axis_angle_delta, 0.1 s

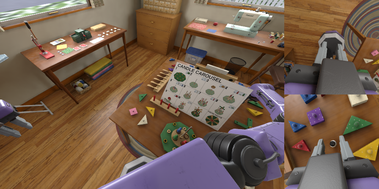R 229 -916 811, 17 -56 -81, -96 -28 0, 42. L 401 330 1051, 0 0 -100, 50 -87 0, 27. Base. Camera 108 -28 1424, 57 -24 -79, -39 -92 0

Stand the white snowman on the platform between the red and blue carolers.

right position: -0.1 0.0 -2.3
base: 0.0 0.0 0.0
